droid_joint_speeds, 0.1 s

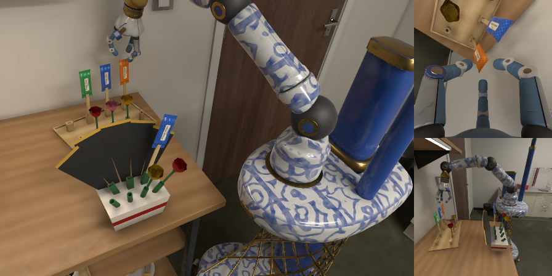R joints 56 47 -17 57 14 63 2, 346 -590 244, 11 -23 -97, 27 -93 26, 40, tips 0 -28 147, 25 14 147, -24 14 146. Torso joints 576. Base. Camera 663 442 762, -44 -65 -62, -87 47 12

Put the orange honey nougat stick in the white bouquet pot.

[0.07, 0.21, 0.01, -0.33, 0.02, 0.12, 0.01, 0.72, 0.000, 0.000, 0.000, 0.000, 0.000, 0.000, 0.000, 0.000, 0.000, 0.000, 0.000, 0.000, 0.00]
